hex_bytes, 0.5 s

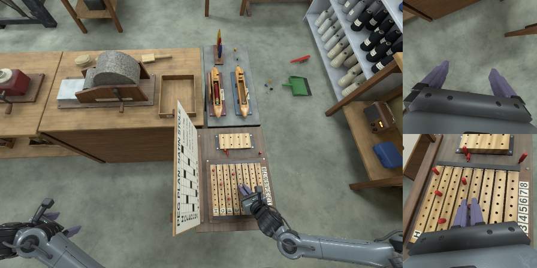R 186 847 79, -25 74 63, 93 1 37, 10. L -515 765 -56, 3 99 11, 89 3 -45, 94. Base. Head -12 68. Camera 888, 0 93 37, 100 0 0

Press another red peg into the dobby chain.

7C18008457F87EE7F9FFD800800800800800800000800800800800800
